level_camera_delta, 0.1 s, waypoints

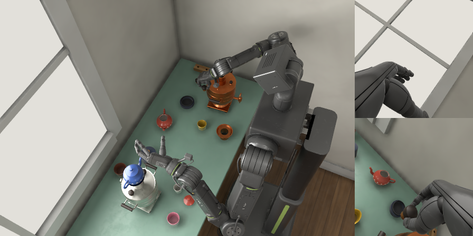R 8 1468 1122, 1 100 0, -93 0 37, 13, tips 12 21 104, 13 54 105, 5 38 52, -8 36 47, -18 35 42. L -200 1108 615, -32 -2 95, 90 30 32, 81, tips 13 10 103, 18 -89 104, 3 -90 105, -11 -90 102, -24 -88 86. Base. Camera 1748, -8 84 54, 100 9 0

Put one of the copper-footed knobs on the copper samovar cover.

R499500500500500500487t501516495i502485495r500500500l500500500 L500500499500500500500 B466526469
